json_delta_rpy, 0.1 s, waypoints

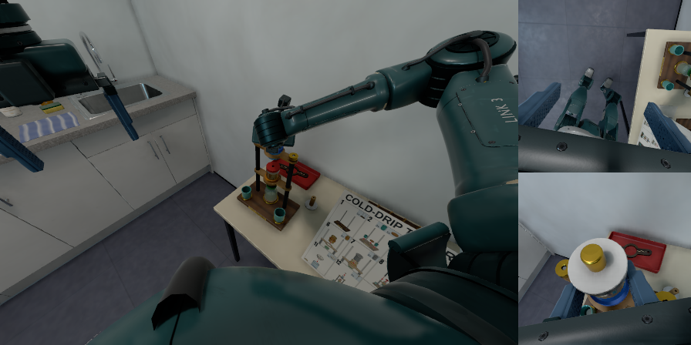R 540 -226 344, 68 -37 -63, -47 -88 1, 49. L 389 152 514, 0 0 -100, 33 -94 0, 110. Base. Head -18 45. Camera 107 -26 667, 67 -22 -71, -32 -95 0

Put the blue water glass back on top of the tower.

{"right": {"position": {"x": -0.5, "y": -0.4, "z": -9.7}, "rotation": {"roll": 0.6, "pitch": 0.2, "yaw": -0.4}, "grip": 0.40}, "left": {"position": {"x": -0.3, "y": -0.3, "z": 0.0}, "rotation": {"roll": 0.0, "pitch": 0.0, "yaw": -0.2}}, "base": {"forward": 0.4, "left": 0.0, "turn_left": 0.0}, "head": {"pan": -0.9, "tilt": -0.7}}
